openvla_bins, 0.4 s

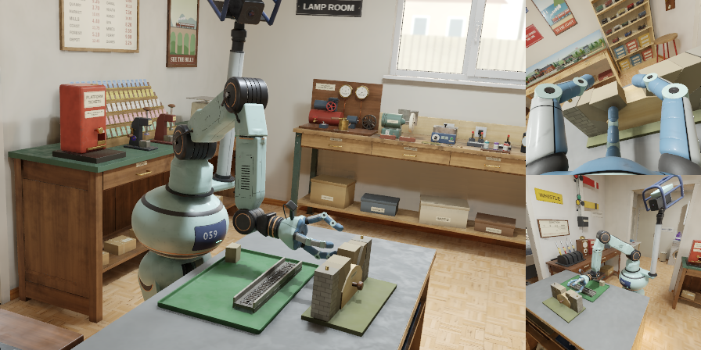R 184 175 1435, 88 19 -43, -35 88 -33, 62, tips 0 -39 146, 34 19 146, -34 20 146. Base. Camera 615, 6 -97 -22

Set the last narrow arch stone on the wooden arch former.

132 129 126 128 128 128 112 128 128 128 128 128 128 128 128 128 128 128 128
